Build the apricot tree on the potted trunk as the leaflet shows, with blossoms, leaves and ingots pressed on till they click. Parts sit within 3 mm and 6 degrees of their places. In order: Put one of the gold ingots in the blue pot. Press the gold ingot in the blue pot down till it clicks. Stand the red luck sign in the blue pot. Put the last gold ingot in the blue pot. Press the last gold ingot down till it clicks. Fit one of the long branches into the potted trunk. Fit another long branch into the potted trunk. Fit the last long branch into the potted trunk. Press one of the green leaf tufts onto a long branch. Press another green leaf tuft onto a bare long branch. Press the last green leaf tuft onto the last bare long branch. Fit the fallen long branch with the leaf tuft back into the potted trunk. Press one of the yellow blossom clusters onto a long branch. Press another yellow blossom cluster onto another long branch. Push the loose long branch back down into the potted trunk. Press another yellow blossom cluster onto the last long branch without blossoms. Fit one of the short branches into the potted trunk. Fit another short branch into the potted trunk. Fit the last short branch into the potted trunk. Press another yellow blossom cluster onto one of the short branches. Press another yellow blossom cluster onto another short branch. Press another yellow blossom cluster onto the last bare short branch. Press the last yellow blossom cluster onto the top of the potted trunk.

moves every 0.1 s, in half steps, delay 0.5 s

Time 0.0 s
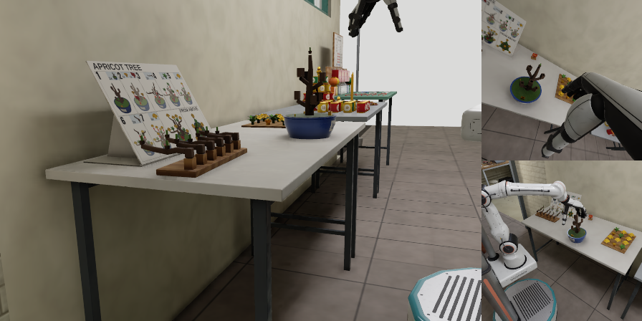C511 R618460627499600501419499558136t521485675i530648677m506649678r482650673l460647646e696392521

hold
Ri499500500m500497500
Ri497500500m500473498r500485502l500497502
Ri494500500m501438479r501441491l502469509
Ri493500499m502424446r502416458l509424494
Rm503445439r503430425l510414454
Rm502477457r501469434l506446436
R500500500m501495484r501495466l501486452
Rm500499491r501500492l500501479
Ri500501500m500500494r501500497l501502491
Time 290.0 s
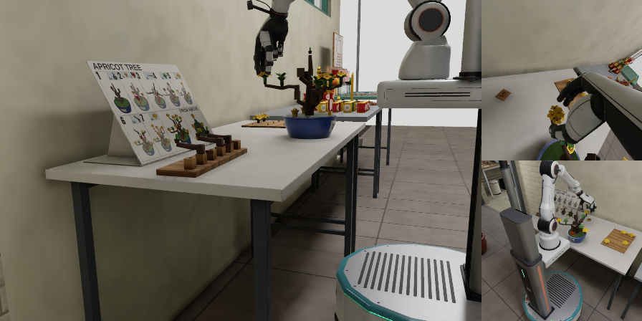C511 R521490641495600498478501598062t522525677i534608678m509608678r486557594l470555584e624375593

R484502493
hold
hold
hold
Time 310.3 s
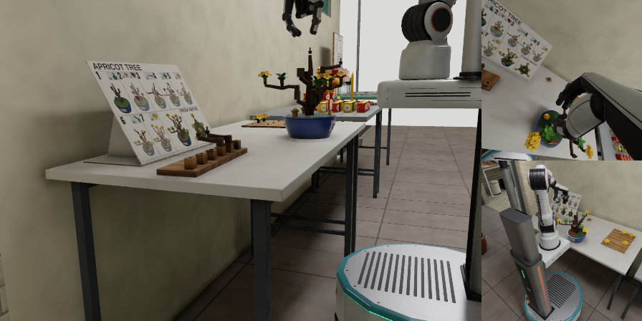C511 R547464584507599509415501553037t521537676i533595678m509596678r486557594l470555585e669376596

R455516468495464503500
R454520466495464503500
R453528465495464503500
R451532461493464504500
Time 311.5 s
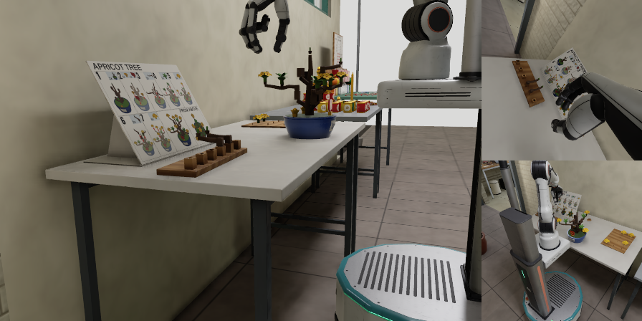C511 R516480558501600506405502470037t521537676i533595678m509596678r486557594l470555585e638373587

R445560446493464499500
R446562445493464499500
R445564448494464501500
R445564448494464501500
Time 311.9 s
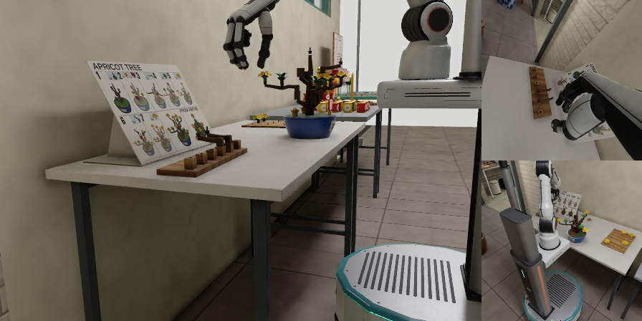C511 R504492546500600504417502444037t521537676i533595678m509596678r486557594l470555585e617377583

R445566446493464499500
R448566449493466499500
R455562457494470501500
R464550465496476500500
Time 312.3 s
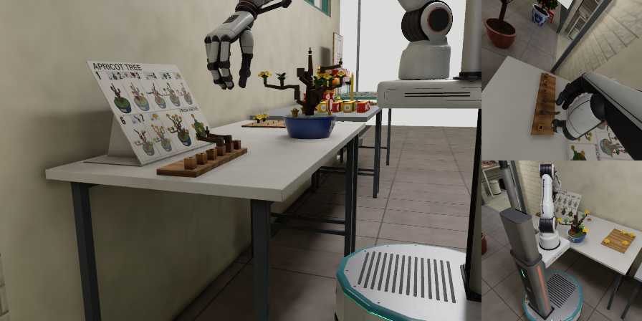C511 R491505534501600503437503423037t521537676i533595678m509596678r486557594l470555585e595389579

R476536477496484500500
R487520489497490502500
R496506497
hold
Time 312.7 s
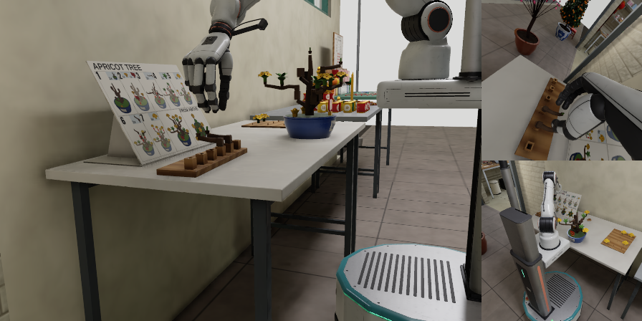C511 R479521522502600501462502407037t521537676i533595678m509596678r486557594l470555585e577407574

hold
hold
hold
hold
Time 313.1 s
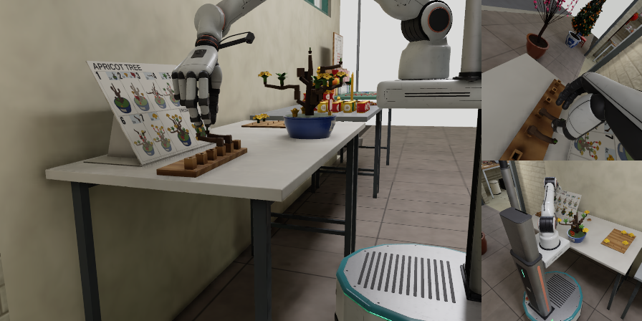C511 R476525519502600500469501405037t521537676i533595678m509596678r486557594l470555585e571416572

hold
R504496503
hold
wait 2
R501518502499500498500t500505500i500497500m500496500
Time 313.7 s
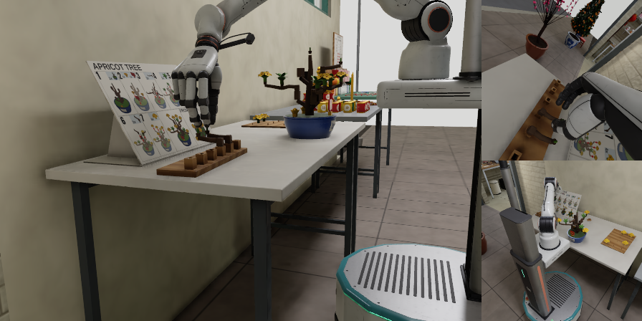C511 R476525519502600500468500405037t521537676i533595678m509596678r486557594l470555585e571416572

R500536504m500495500
R500542504501502497500t500505500i500497500
R499530503t500504500i500497500m500495500
R503522501t500504500i500497500m500495500
R504518503498500501500i500497500m500495500
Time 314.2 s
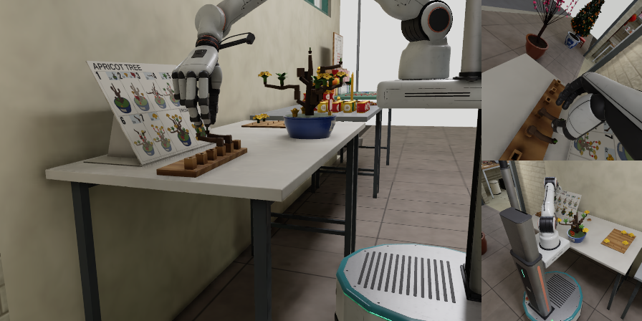C511 R476525519502600499468500405037t521537676i533595678m509596678r486557594l470555585e571417572

R504514503t500504500i500497500m500495500
R501506502t500504500i500497500m500495500
R502500499t500504500i500497500m500495500
Rt500504500i500496500m500495500
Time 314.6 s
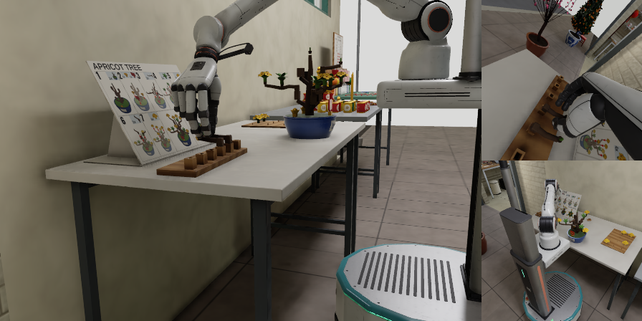C511 R475534520504600500467501406025t521543676i533591678m509589678r486557594l470555585e568421572

R503498501t500504500m500495500
Rt500499500i500496500m500500499
Ri500496500m500501499
Ri500496500
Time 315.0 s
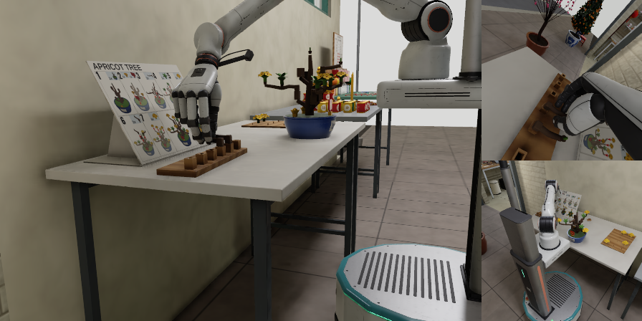C511 R476537520504600499467500406016t522548676i533587678m509583678r486557594l470555585e568422572

Ri500499500
Rt500506499m500498500r500500499l500500499
Rt501510498i499497499m500496499r500500496l500500496
Rt500508498i499498499m500497499l501501496
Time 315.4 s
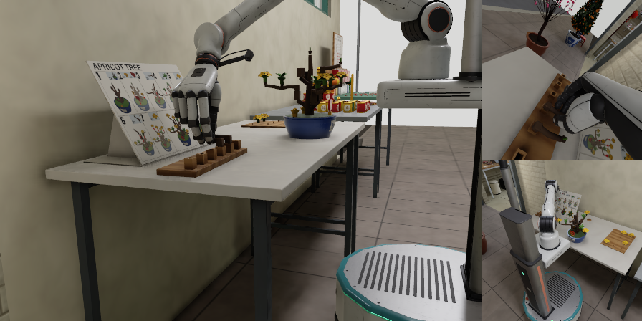C511 R476537520504600499467500405012t522549677i533583678m509581678r486557594l470555585e568422572

Ri499497499m499496498r500500496l501501496
Rt500507498i500496499r500500496l501501496
Rt501508498i500495499m500495498r500500496
R503494501t501511497i499494498m500494498r500501496l501501497
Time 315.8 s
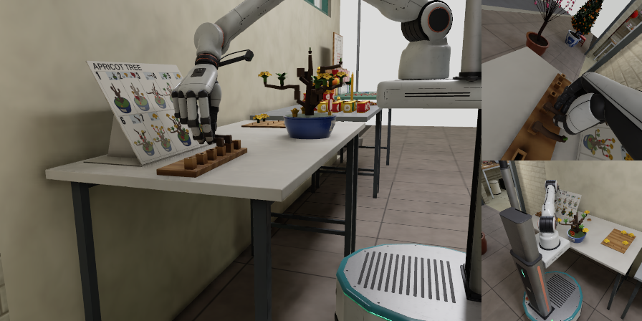C511 R476537520504600499467500406010t522550677i533582678m509581678r486557593l470555583e568422572

R503480501t502517495i498492497m500492497r500501496l500501497
R501464502t502519494i498491497m499491496r500501496l500501497
R503448505500502500500t502521493i499491497m499490496r500501496l500501497
R508440514500504500500i499490496m499490495
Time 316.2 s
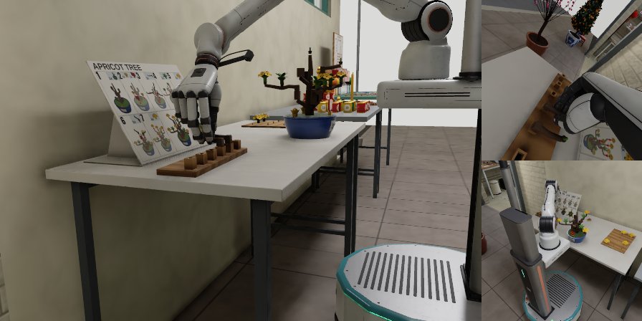C511 R476537520504600499467500406009t521551676i534581678m509581678r486557587l470557578e568422572

R518432536500510500500t502522492i498489496m499489495r499502498l500501498
R526432559502518499500t502523492
R533434575500522500500t502524491r499502499
R539440586500524500500r500502499
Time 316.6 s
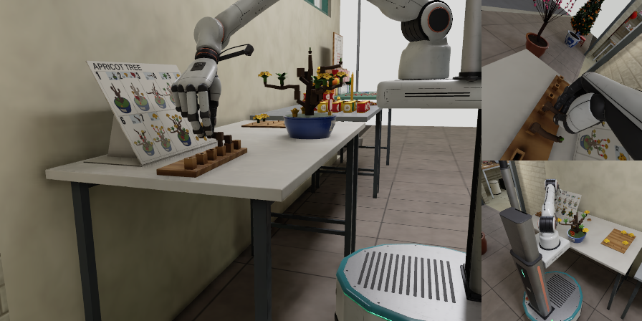C511 R476530520503600499467500406008t522551676i533581678m509580678r486558582l470558574e570419573

R542446591501526497500
R544450590501526497500
R547454591502526499500
R551456591503528498500
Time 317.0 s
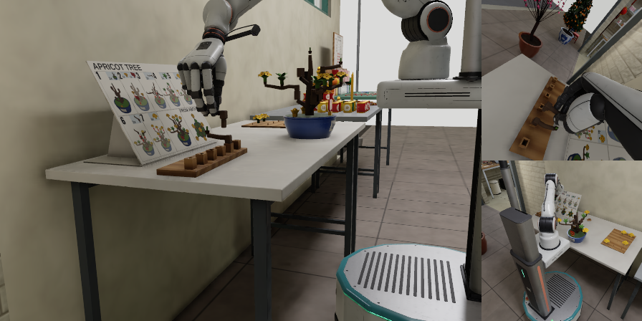C511 R481514534502600498453499412007t521552676i533581678m509580678r486560580l469559572e579403579

R552460592503528496500
R554462591501526497500
R552464592503526498500
R552464592503526498500
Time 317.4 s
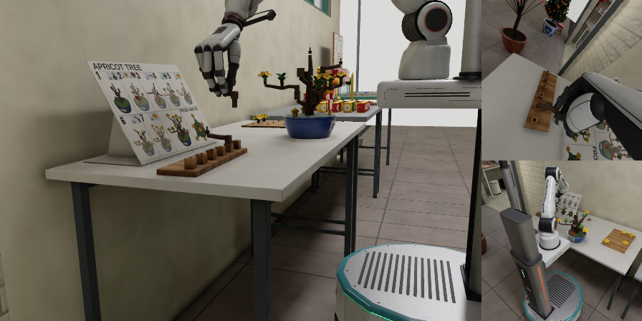C511 R489505551501600497438499422007t521552676i533581678m509580678r486561580l469559572e594389586

R551464595503526498500
R549464594503524496500
R545464596503524496500
R546464598502524499500
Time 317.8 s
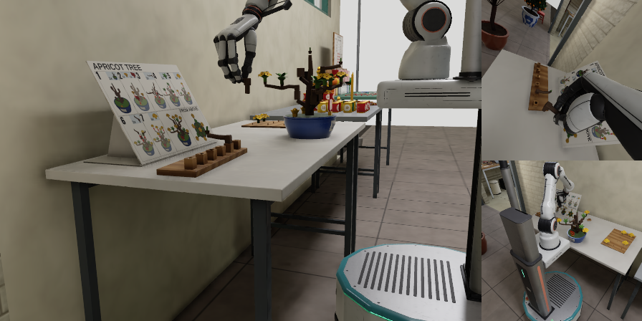C511 R501497571501600497423499436007t521552676i533581678m509580678r486561580l469559572e610380591

R549466594502522499500
R551468595503522496500
R556472592503520496500
R564474590503518496500
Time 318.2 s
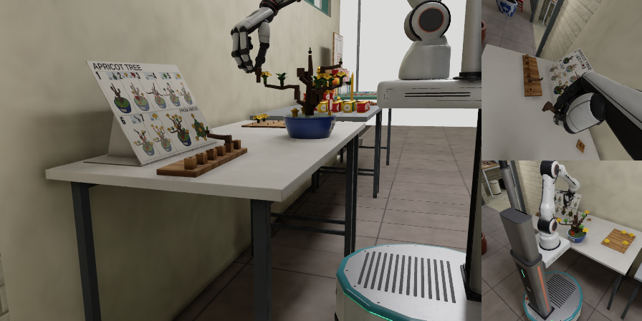C511 R511489592500600497412499453007t521552676i533581678m509580678r486561580l469559572e625375593

R572480583503516496500
R576486579503514496500
R583490577503512496500
R586494571501510497500
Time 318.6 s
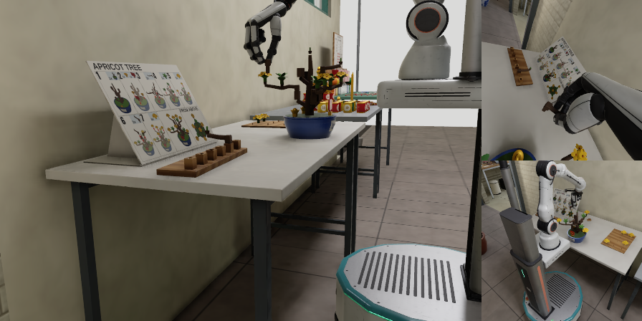C511 R522482613499600497405498469007t521552676i533581678m509580678r486561580l469559572e637373593

R586498566501508497500t502522492m499488494
R582500560503506496500
R564504544
R541506528
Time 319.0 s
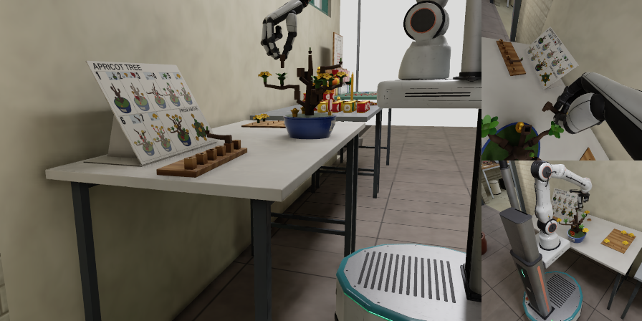C511 R541478633499600497402498480007t521552676i533581678m509580678r486561580l469559572e646372588

R520506514500500496500
hold
hold
hold
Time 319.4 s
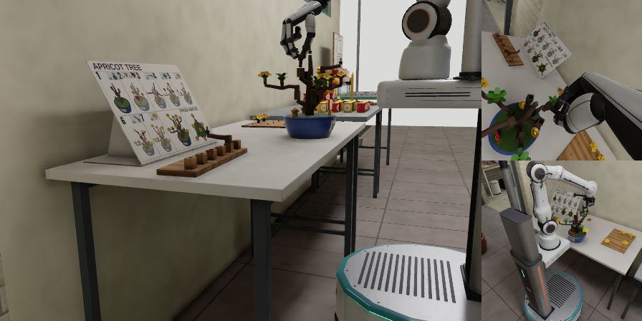C511 R556478643498600498401498484007t521552676i533581678m508580677r486561580l469559572e650373584

hold
hold
hold
R500500500
